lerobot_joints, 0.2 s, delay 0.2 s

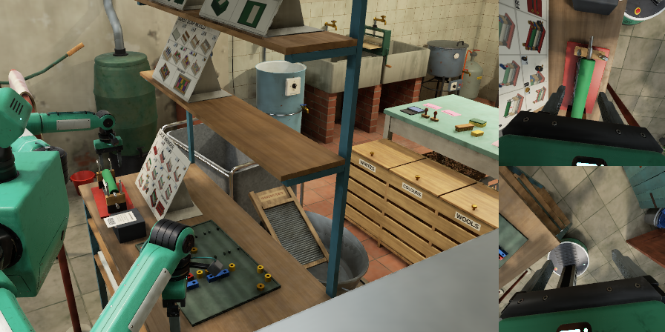R joints 72 53 -52 116 -90 115 -120, 505 -278 1186, 0 0 -100, 0 -100 0, 110. L joints 85 132 -94 102 92 -81 -99, 124 765 1064, 0 0 -100, -93 -37 0, 62. Torso joints 747. Base. Camera 621 -1097 1957, 5 90 -44, 100 -5 0
{"right_j1.pos": 71.5, "right_j2.pos": 52.5, "right_j3.pos": -52.4, "right_j4.pos": 115.8, "right_j5.pos": -90.5, "right_j6.pos": 115.2, "right_j7.pos": -120.5, "right_grip.pos": 100, "left_j1.pos": 84.9, "left_j2.pos": 132.0, "left_j3.pos": -94.3, "left_j4.pos": 101.6, "left_j5.pos": 91.7, "left_j6.pos": -81.5, "left_j7.pos": -98.6, "left_grip.pos": 56, "t1.pos": 746.8, "forward.pos": 0.0, "left.pos": 0.0, "turn_left.pos": 0.0}

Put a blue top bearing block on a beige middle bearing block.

{"right_j1.pos": 71.5, "right_j2.pos": 52.5, "right_j3.pos": -52.4, "right_j4.pos": 115.9, "right_j5.pos": -90.5, "right_j6.pos": 115.2, "right_j7.pos": -120.5, "right_grip.pos": 100, "left_j1.pos": 84.8, "left_j2.pos": 130.5, "left_j3.pos": -94.8, "left_j4.pos": 116.0, "left_j5.pos": 89.4, "left_j6.pos": -80.7, "left_j7.pos": -82.4, "left_grip.pos": 83, "t1.pos": 747.5, "forward.pos": 0.0, "left.pos": 0.0, "turn_left.pos": 0.0}
